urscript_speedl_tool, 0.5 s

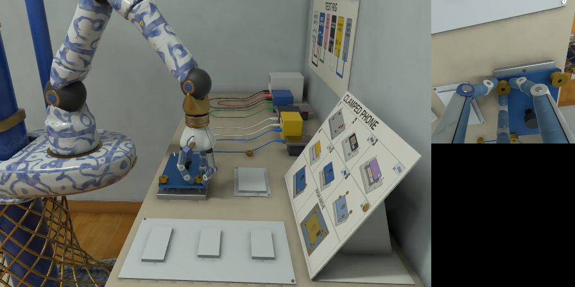R -47 446 844, 1 100 1, -73 -1 68, 22, tips 0 -19 148, 17 10 148, -16 9 147. Base. Camera 505, 0 38 92, 100 1 0

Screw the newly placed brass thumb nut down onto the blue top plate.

speedl(in_tool([0.001, 0.000, 0.000, 0.00, 0.02, 1.73]), a=5)
rq_move(246)
set_thumb([0.000, 0.014, -0.009])
set_index([-0.023, -0.012, -0.011])
set_middle([0.021, -0.014, -0.011])
set_base([0.000, 0.000, 0.000])
